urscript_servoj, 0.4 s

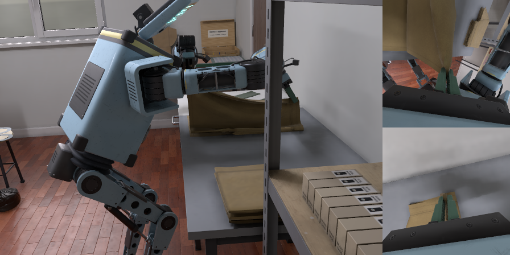R joints 126 32 -92 80 61 -94 73, 677 -283 127, 35 -40 -85, -49 -85 20, 8. L joints 98 5 -50 124 -88 89 -95, 284 -96 223, -30 -64 -71, -30 -64 71, 5. Torso joints 328. Base. Camera -410 -1437 570, 43 84 -34, 88 -47 -5
servoj([2.2003, 0.5629, -1.6022, 1.3896, 1.0645, -1.6422, 1.2748]) # right
rq_move(236) # right
servoj([1.7071, 0.0904, -0.8775, 2.1616, -1.5429, 1.5470, -1.6504]) # left
rq_move(244) # left
set_torso([0.328])
set_base([0.000, 0.000, 0.0000])

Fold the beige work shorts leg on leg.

servoj([2.2224, 0.6125, -1.5852, 1.4311, 1.0821, -1.6468, 1.2543]) # right
rq_move(237) # right
servoj([1.7525, 0.0340, -0.8654, 2.1287, -1.5360, 1.5569, -1.6112]) # left
rq_move(239) # left
